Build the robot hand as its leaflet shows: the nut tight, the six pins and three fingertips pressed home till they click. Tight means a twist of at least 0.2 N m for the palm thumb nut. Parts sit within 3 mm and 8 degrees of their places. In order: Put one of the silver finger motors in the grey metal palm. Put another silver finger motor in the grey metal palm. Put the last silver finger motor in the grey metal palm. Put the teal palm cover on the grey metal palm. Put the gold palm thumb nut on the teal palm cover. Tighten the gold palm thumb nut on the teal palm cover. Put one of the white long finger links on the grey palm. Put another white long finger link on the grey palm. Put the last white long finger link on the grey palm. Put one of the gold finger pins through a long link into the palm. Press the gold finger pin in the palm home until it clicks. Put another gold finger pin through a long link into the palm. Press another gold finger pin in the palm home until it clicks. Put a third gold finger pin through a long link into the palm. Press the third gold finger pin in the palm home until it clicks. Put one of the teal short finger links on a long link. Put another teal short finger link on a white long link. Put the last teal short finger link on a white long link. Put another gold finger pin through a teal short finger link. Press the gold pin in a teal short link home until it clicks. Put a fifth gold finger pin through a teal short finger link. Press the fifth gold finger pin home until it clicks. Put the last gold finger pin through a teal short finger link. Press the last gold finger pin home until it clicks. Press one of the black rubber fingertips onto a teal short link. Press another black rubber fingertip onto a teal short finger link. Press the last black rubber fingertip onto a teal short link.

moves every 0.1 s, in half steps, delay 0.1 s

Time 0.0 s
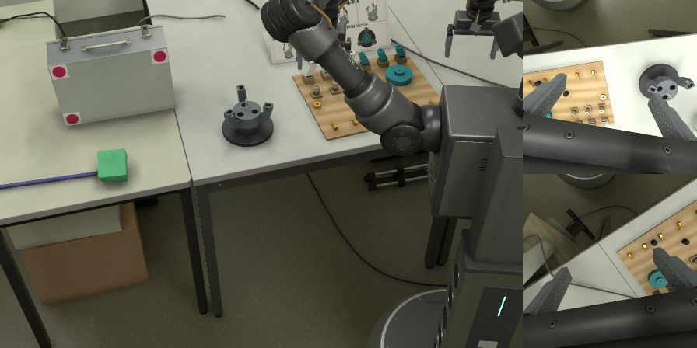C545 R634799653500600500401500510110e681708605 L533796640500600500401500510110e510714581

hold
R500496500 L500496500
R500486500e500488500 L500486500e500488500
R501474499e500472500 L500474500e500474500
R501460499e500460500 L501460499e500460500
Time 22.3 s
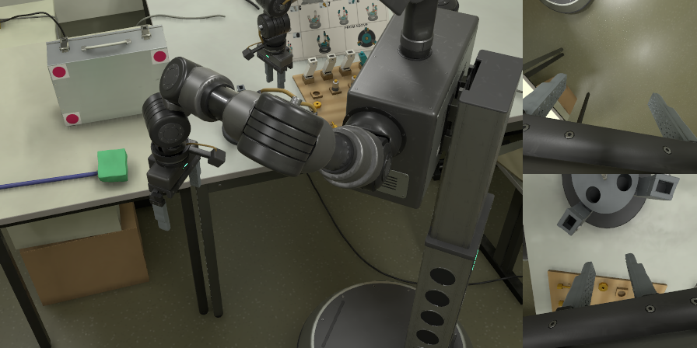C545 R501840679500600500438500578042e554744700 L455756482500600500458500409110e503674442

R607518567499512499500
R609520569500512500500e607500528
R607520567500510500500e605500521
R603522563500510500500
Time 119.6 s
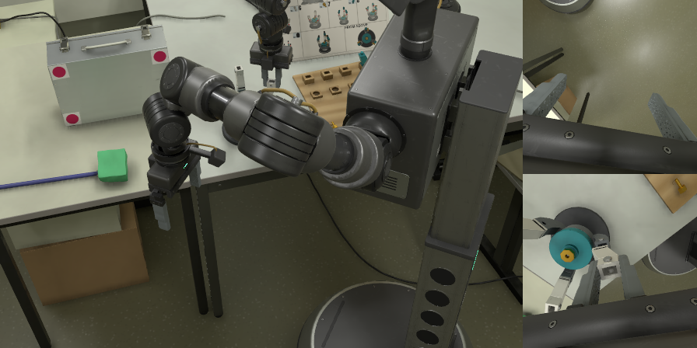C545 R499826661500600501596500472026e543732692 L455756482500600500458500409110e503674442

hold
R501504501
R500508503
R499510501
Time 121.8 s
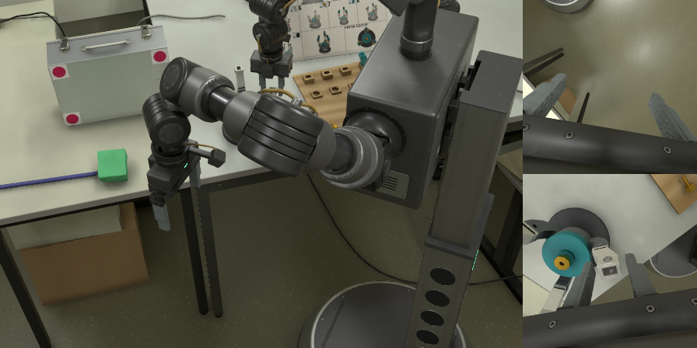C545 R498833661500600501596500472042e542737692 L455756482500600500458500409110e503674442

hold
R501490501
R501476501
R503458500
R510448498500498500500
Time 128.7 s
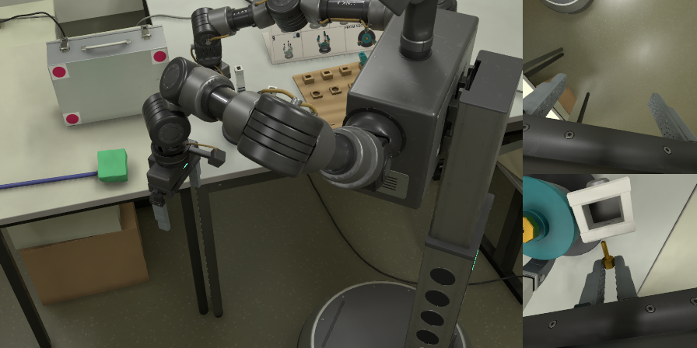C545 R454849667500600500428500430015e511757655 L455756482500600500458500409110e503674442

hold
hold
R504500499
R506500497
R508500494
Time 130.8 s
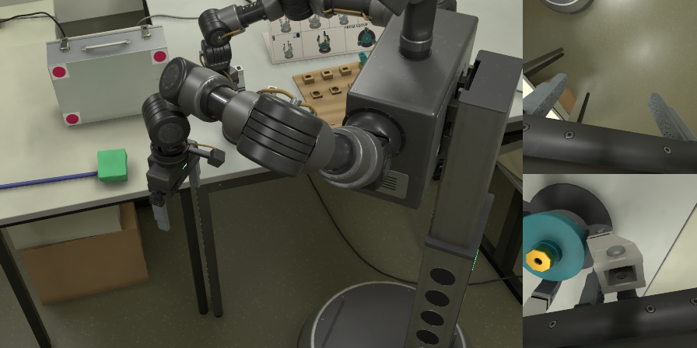C545 R461849661500600500428500430015e517756666 L454756482500600500458500409110e503674442

hold
hold
R500500500500500500500
hold
hold
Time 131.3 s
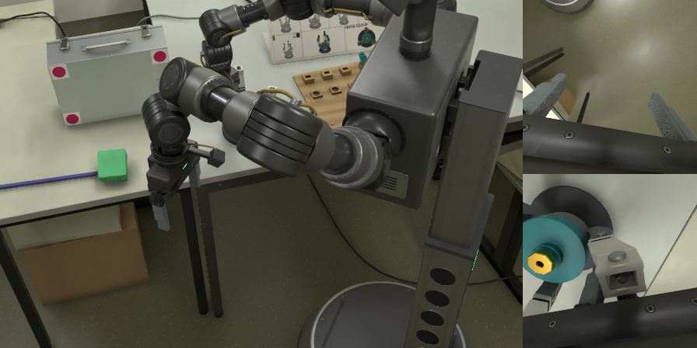C545 R461849660500600500428500430015e517756666 L454756482500600500458500409110e503674442

hold
R501500501500500500511
hold
hold
hold
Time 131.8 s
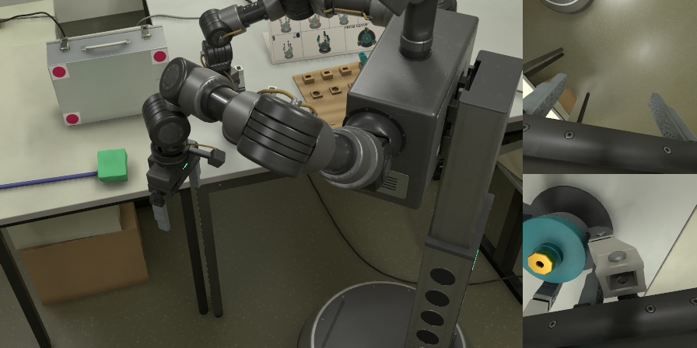C545 R461849660500600500428500430023e517756666 L454756482500600500458500409110e503674442

hold
hold
R499496499
R500490500
R500488500499500499540
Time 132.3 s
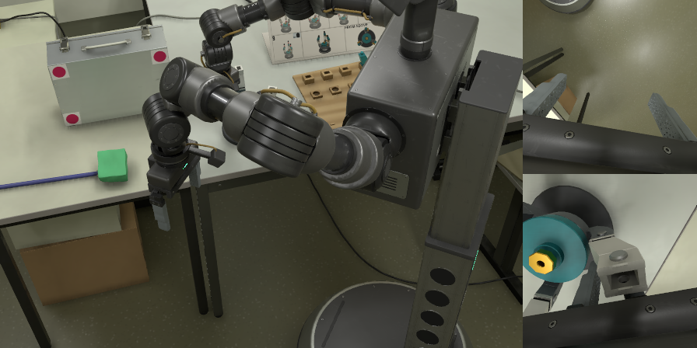C545 R461849660500600500428500430026e517756666 L455756482500600500458500409110e503674442

R501492501499500499540
R500498500500498500540
R500500500500500500540
R500500500500500500529
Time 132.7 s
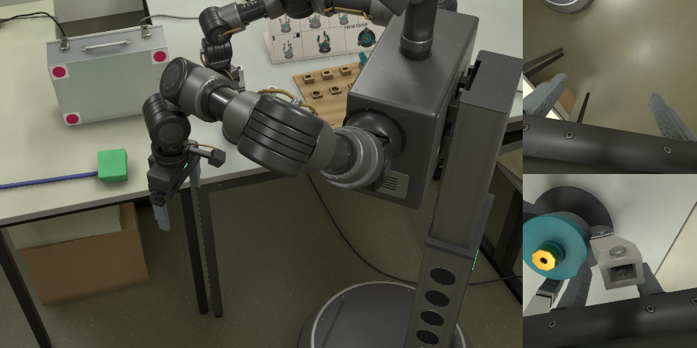C545 R461847660500600500429500430058e517755666 L455756482500600500458500409110e503674442

hold
hold
hold
R501500496500484500500
R501500484500444500500
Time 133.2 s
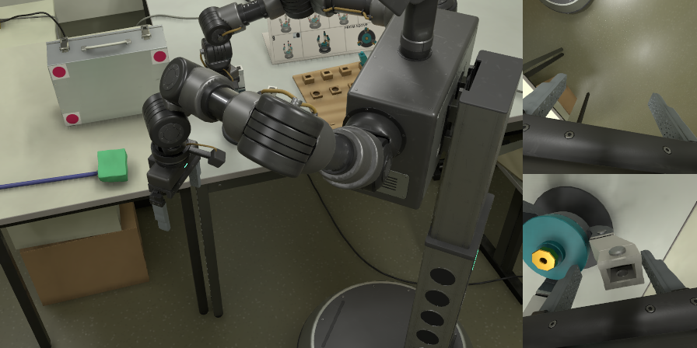C545 R461847660500600500428500430080e517755666 L455756482500600500458500409110e503674442

R502500477500408500500
R507500476500392500500
R511500480500388500500e494470500
R514500488500390500500
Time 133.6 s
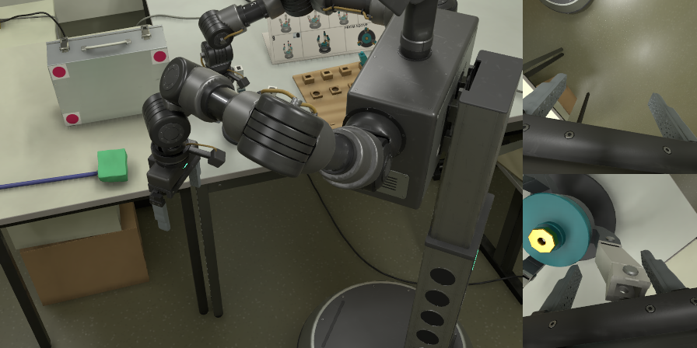C545 R462847657500600500475500403080e516753666 L455756482500600500458500409110e503674442

R515498495500390500500
R517500505500390500500
R513500510500404500500
R507502510500446500500
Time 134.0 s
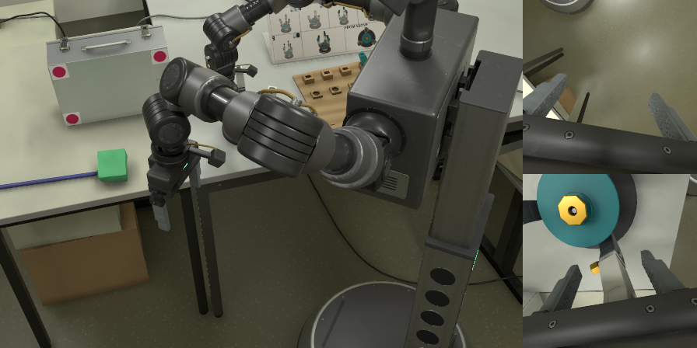C545 R465848655500600500551500414080e517747667 L455756482500600500458500409110e503674442

R503504503500482500460
R500506500500498500460
R500504500500502500460
R500502500500502500460
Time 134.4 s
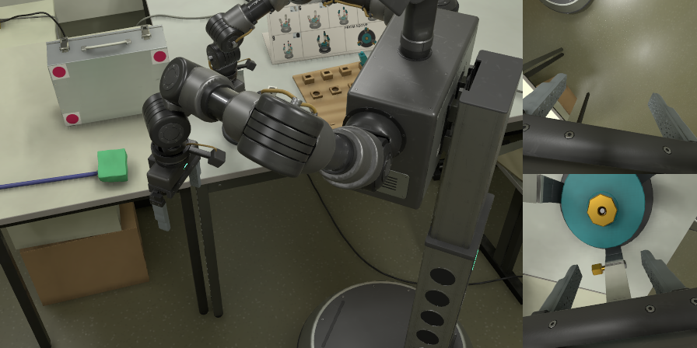C545 R466848656500600501571501429078e517746668 L455756482500600500458500409110e503674442

R500500500500500500460
R500500500500500500460
R499500501500500500460
hold
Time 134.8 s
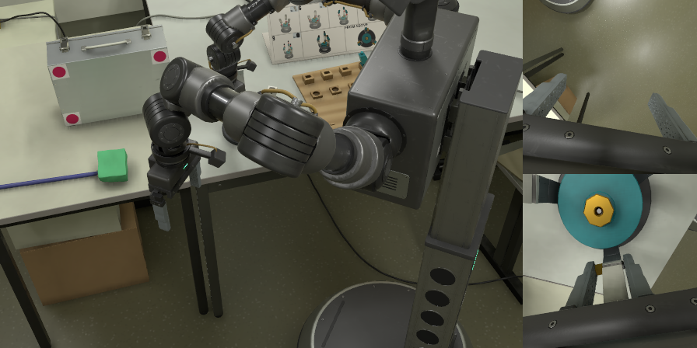C545 R466848656500600500570500429036e517746668 L455756482500600500458500409110e503674442

hold
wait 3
R499500501 B500500500
hold
hold
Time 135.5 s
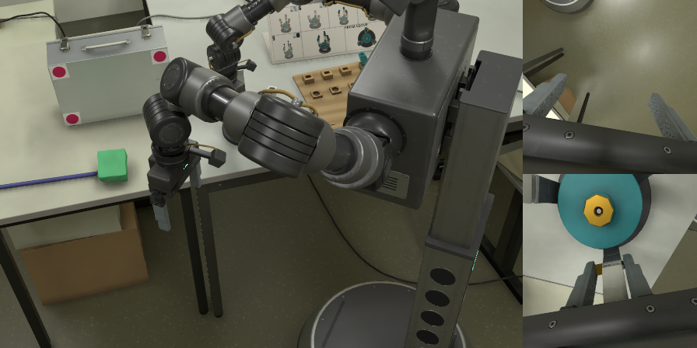C545 R466848656500600500570500429036e517746667 L455756482500600500458500409110e503674442

hold
R500500500
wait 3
R500500500500500500514
hold
hold
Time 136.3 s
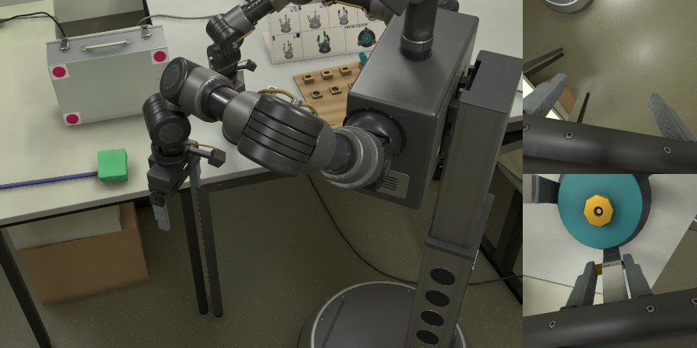C545 R466848656500600500570500429036e517746668 L455756482500600500458500409110e503674442

hold
hold
hold
R499490501
R497476503
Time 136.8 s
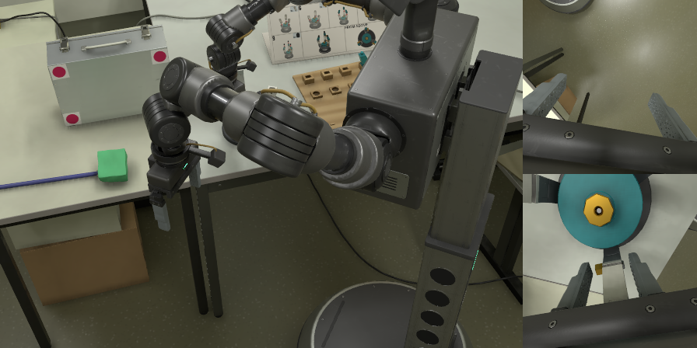C545 R466848656500600500570500429050e517746668 L455756482500600500458500409110e503674442

R497454503
R500438503
R500420500
R503412500
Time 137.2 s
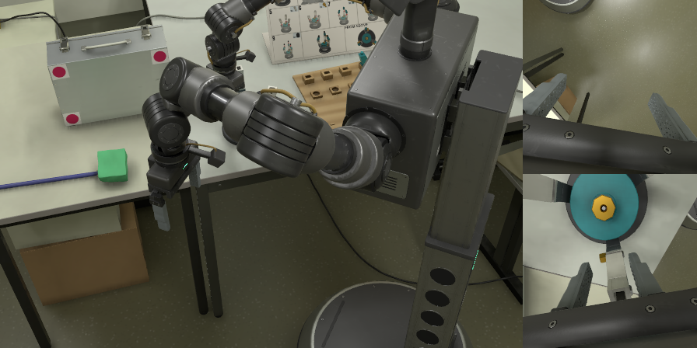C545 R466838656500600500570500429050e518740669 L454756482500600500458500409110e503674442

R513414501500496500500
R527428504500490500500e526440522
R552450506499482499500
R575470509499476499486
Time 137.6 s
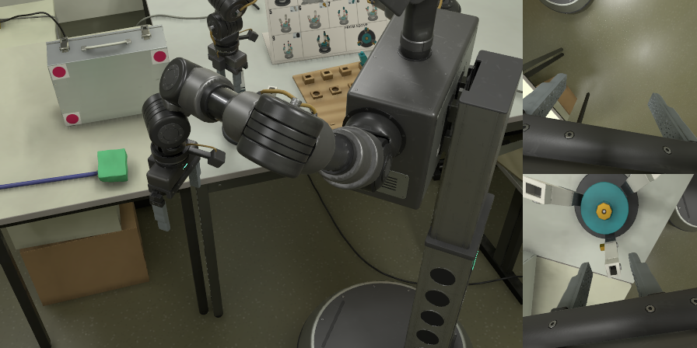C545 R469822657499600501574501432050e522728673 L454756482500600500458500409110e503674442

R599492512499468499500
R616506515500462500500
R626514513500460500500e578490564
R628516512500460500500
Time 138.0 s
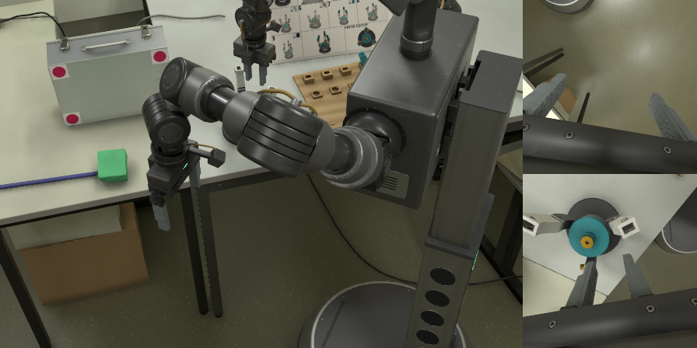C545 R491821659499600500587501452036e535723685 L455756482500600500458500409110e503674442

R622522512500462497500
R619534512500462497500e574532552
R613548512499462499500e574552550
R611560512499464499500
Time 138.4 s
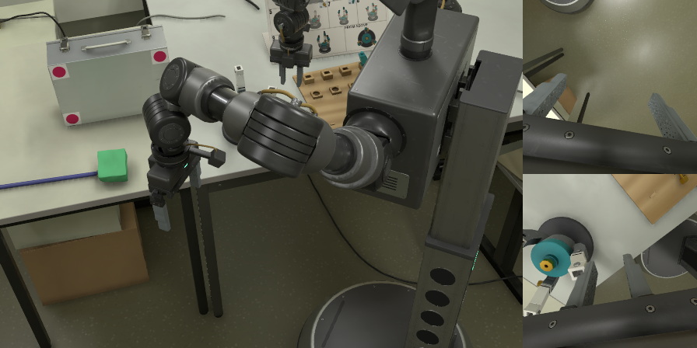C545 R515826661499600500597501477036e551725696 L455756482500600500458500409110e502674441

R608566512499466499500e573568537
R606570511500466500500e578576534
R606572511500466500500e584572528 Le500502503
R603570511500468500500e591570521
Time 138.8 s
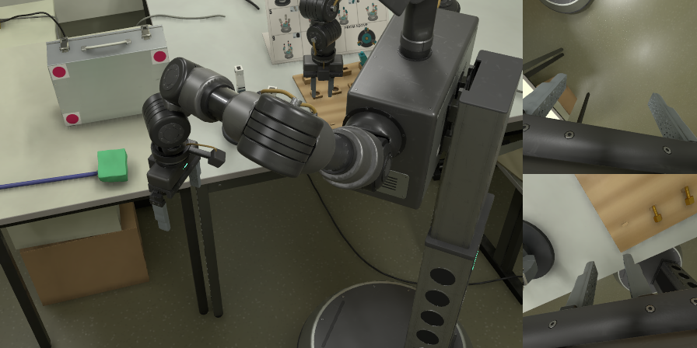C545 R537840663499600500600501502036e567739705 L455756482500600500458500409110e503674442

R601572511501468499500e592570517
R591570510500472500500
R571566507500478500500
R551556505500484500500
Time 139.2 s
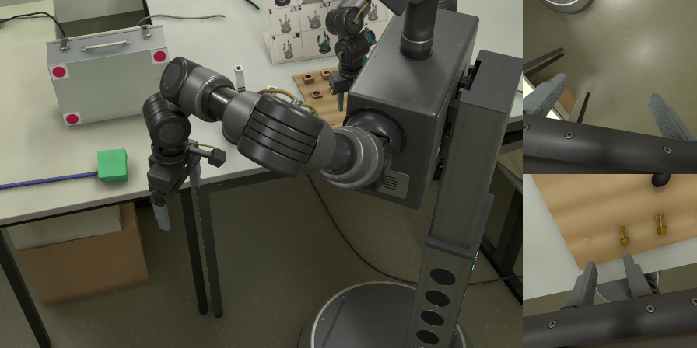C545 R557855665500600500597500523036e585752708 L455756482500600500458500409110e503674441

R528542502500490500500
R511528503
R501514501
hold
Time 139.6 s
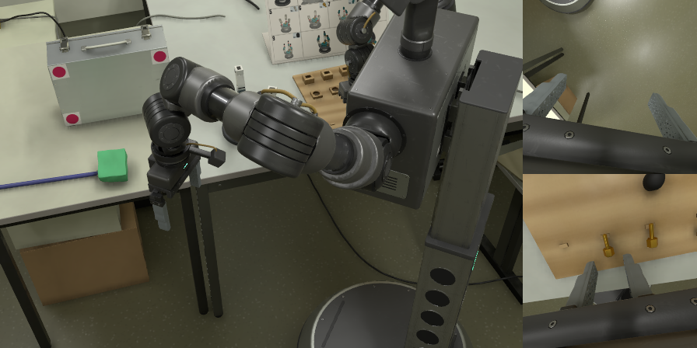C545 R562863666500600500596500529036e592757708 L455756482500600500458500409110e503674441

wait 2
R501508499
R500520497
R500532497
R499536499
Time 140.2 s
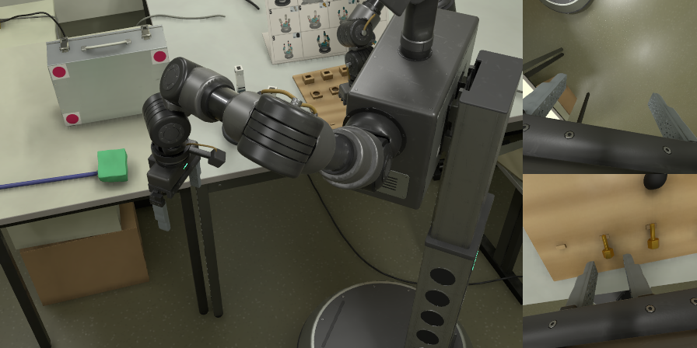C545 R562865665500600500596500529036e591759707 L455756482500600500458500409110e503674442

R500530500
R500520500e507520496
R500510500
hold
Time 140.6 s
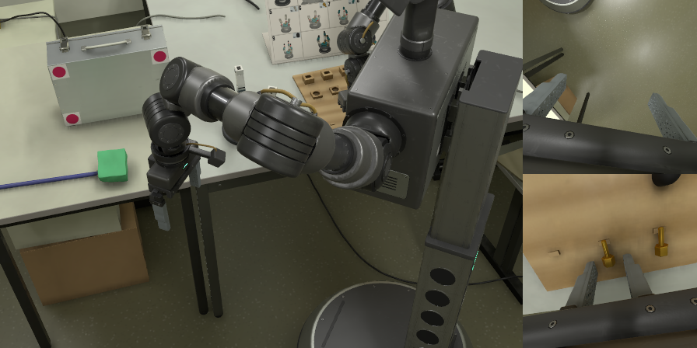C545 R562871665500600500596500529036e590763707 L455756482500600500458500409110e503674442

hold
R500500500500500500464
hold
hold
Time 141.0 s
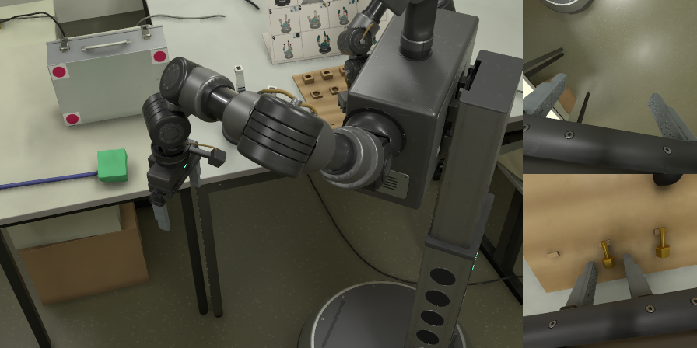C545 R562871665500600500596500529035e591764706 L455756482500600500458500409110e503674442

hold
hold
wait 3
R500488500
R500476500
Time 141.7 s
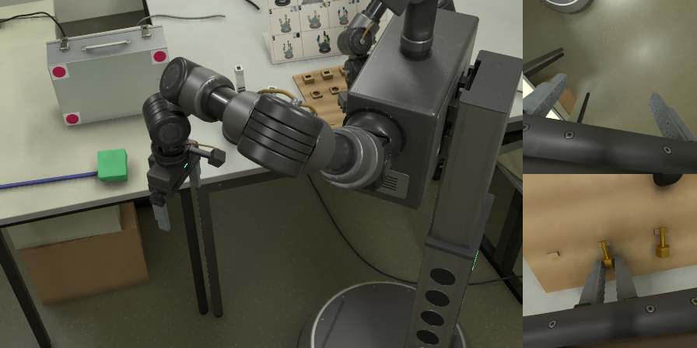C545 R562871665500600500596500529015e591764706 L455756482500600500458500409110e503674442

R493460502500496500500
R485450505500490500500
R462444511500476500500
R441448518500464500500
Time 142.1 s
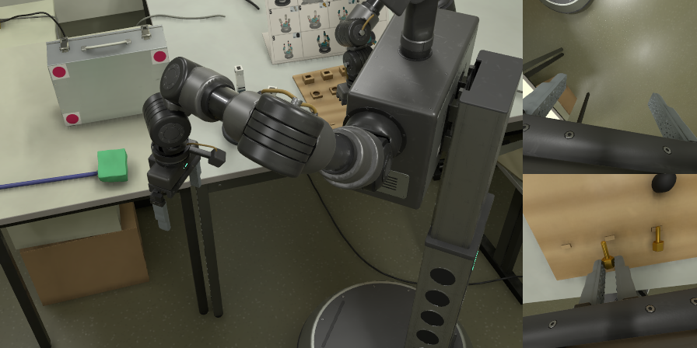C545 R560863666499600500594501533015e592760707 L455756482500600500458500409110e503674442

R414456526500448500500
R399466530501438499500e431472497
R389472535501432499500e419470492
R382472536500430500500
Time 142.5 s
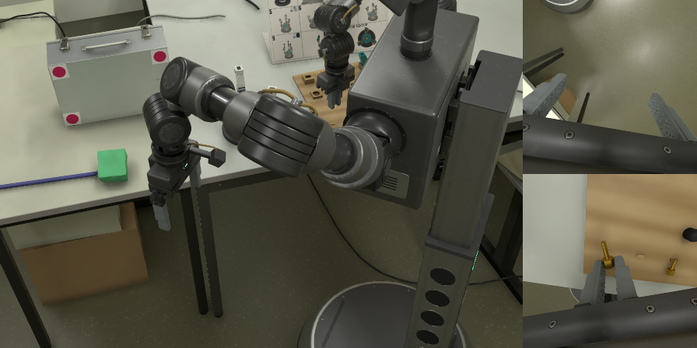C545 R542854671500600500574500567015e583754707 L455756482500600500458500409110e503674442

R385474533500430500500
R383474535500428500500
R386474535500428500500
R386474535499430501500e423472470
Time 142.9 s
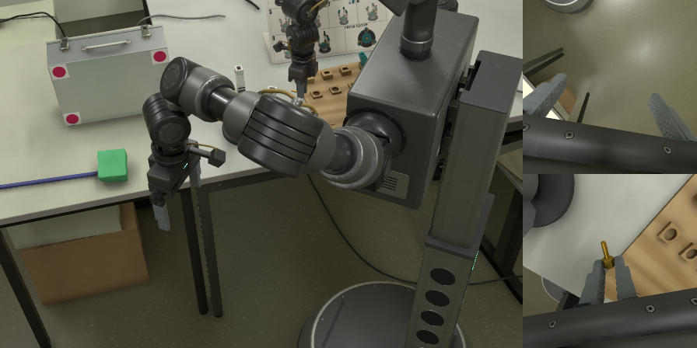C545 R518849679500600500533500595015e566749704 L455756482500600500458500409110e503674442

R392480532500434503500
R402488530501438501500
R423500523501450501500
R444510518501466501500
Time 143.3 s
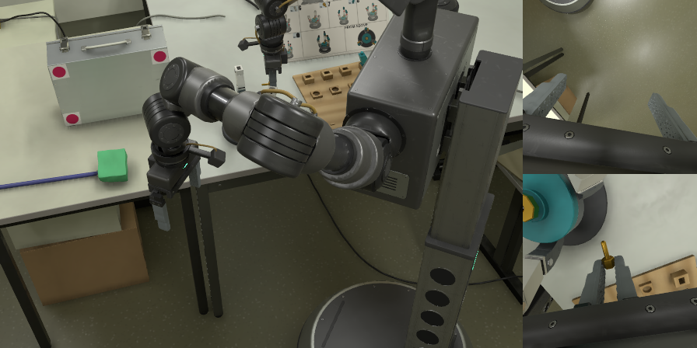C545 R497845685500600499487501599015e550745697 L455756482500600500458500409110e503674442

R470518510501482501500
R489518506500492500500
R500512500
R500504500
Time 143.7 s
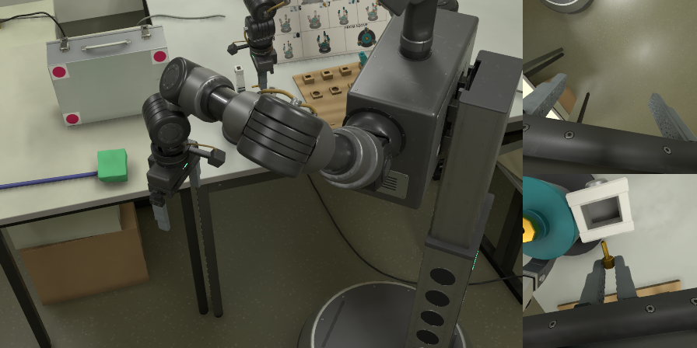C545 R491848687500600500476500597015e543747693 L454756482500600500458500409110e503674442

hold
hold
R499500499
R496500499
R494500497
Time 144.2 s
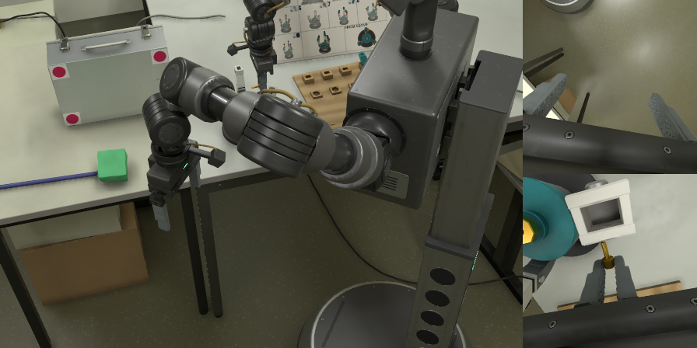C545 R491849687500600500476500597015e543747693 L455756482500600500458500409110e503674442

R491498497
R490498496
R489500497
R490500496501500501500
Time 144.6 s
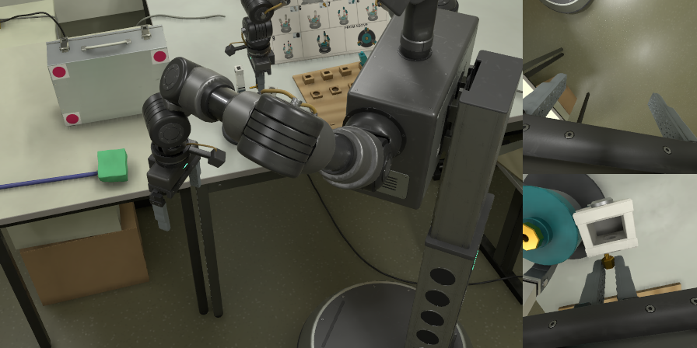C545 R489849687500600500476500597015e541747692 L455756482500600500458500409110e503674442

R490500496
R490500496
R489500497
R489500497
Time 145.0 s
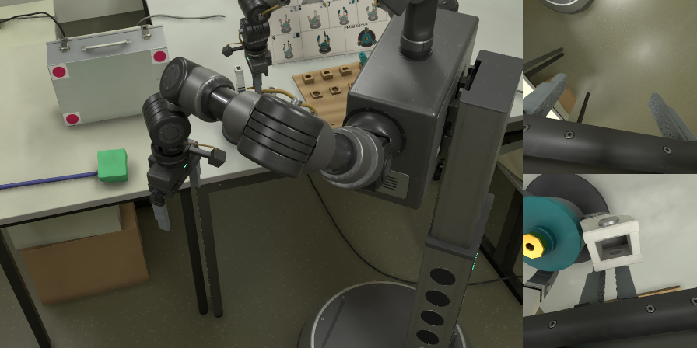C545 R487849686500600500476500597015e539747691 L455756482500600500458500409110e503674442

R490500496
R490500496
R490498496
R489498497
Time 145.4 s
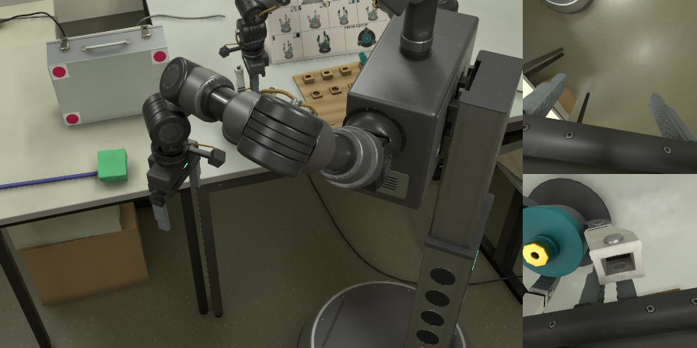C545 R484849685500600500476500597015e537748689 L455756482500600500458500409110e503674442

R489500497
R487500496
R487500496
R489500497
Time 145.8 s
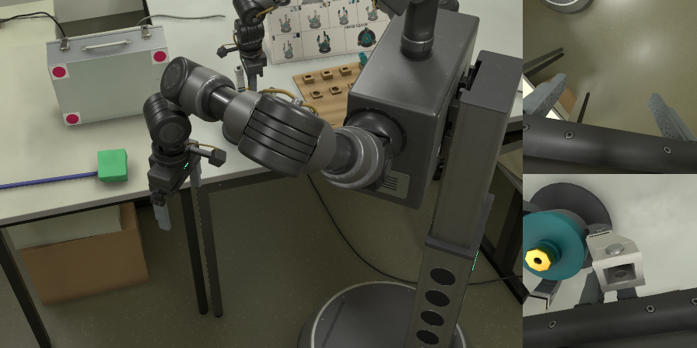C545 R483849685500600500476500597015e536748688 L455756482500600500458500409110e502674442

hold
hold
hold
hold
R500500500500500500500
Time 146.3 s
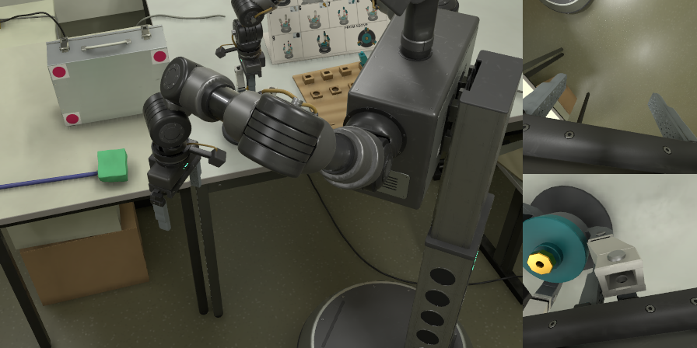C545 R482849685500600500476500597015e535748687 L455756482500600500458500409110e502674442

hold
hold
hold
R500500500
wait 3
R500500500500500500511
hold
hold
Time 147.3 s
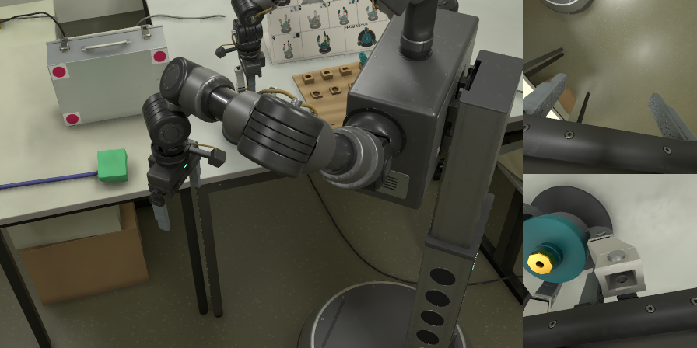C545 R482849685500600500476500597015e535748687 L455756482500600500458500409110e503674441

hold
R500498500
R500492500
R501486499500500500540
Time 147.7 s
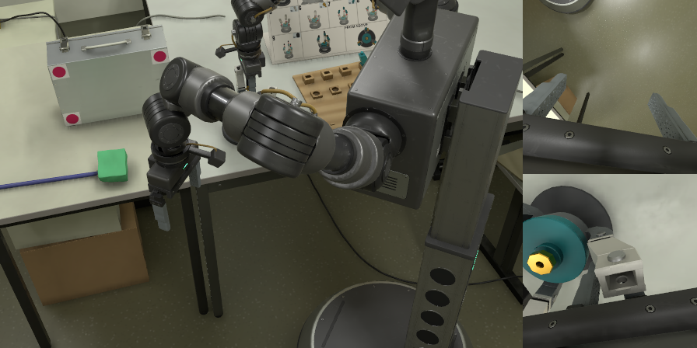C545 R482849685500600500476500597026e535748687 L455756482500600500458500409110e503674442

R503490500500500500540
R501496501500500500532
hold
hold
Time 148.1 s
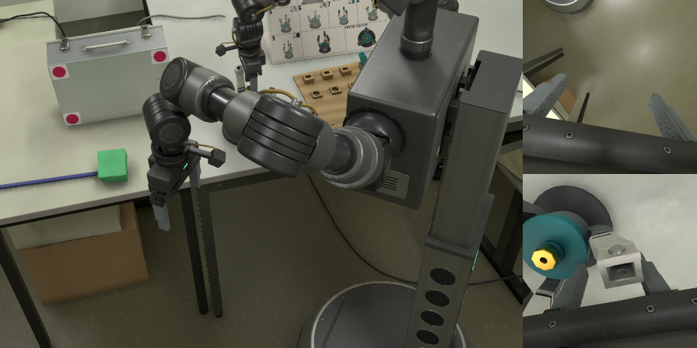C545 R482847685500600500476500597069e535747688 L455756482500600500458500409110e503674442

hold
R499500499500510500500
R490500499500548500500
R482500499500586500500
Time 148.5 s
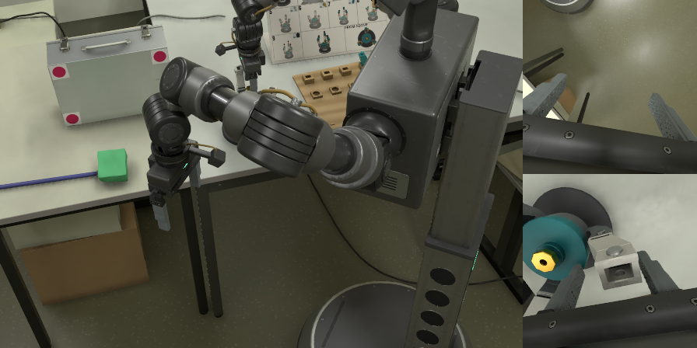C545 R482847685500600500481500598072e535747688 L455756482500600500458500409110e503674442

R479500496500606500500
R479500496500610500500
R481502493500610500500
R487500493500610500500
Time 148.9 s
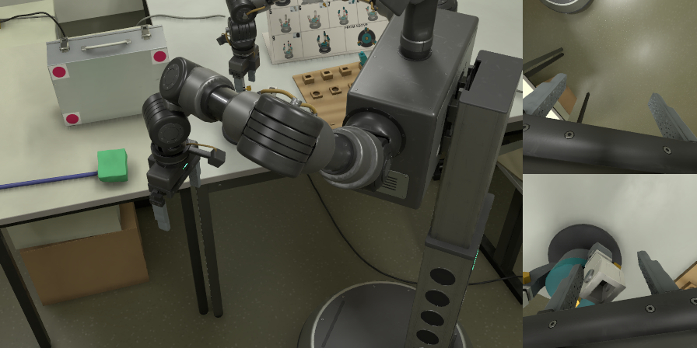C545 R478847684500600500553500585072e533752685 L455756482500600500458500409110e503674442

R494500494501608499500e494510492
R499500496501600499500e499502496
R499502496501562501500
R501504499500522500460
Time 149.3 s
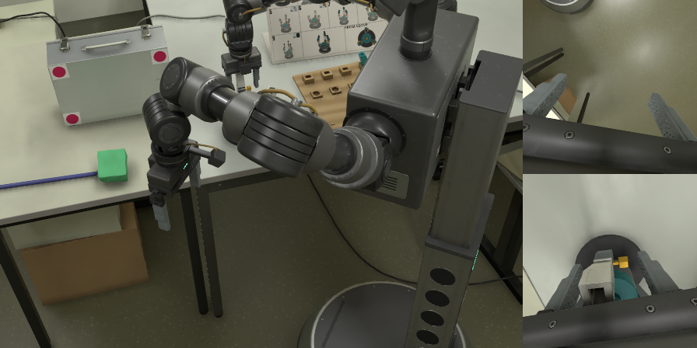C545 R476847683500600500596500528072e532755684 L455756482500600500458500409110e503674442

R500504500500502500460
R500504500500500500460
R500504500500500500460
R500502500500500500460
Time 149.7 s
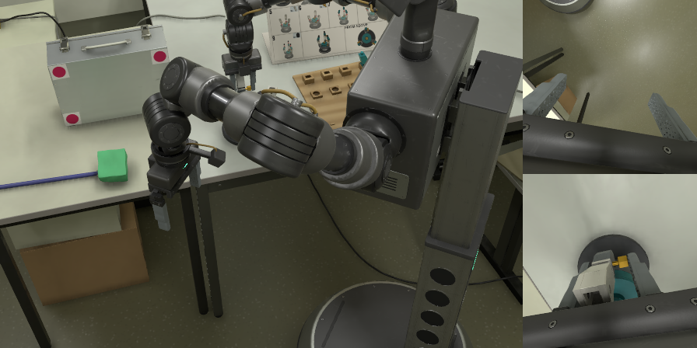C545 R476848683500600500597500524047e532756684 L455756482500600500458500409110e503674442

R503500500500498500462
hold
hold
hold
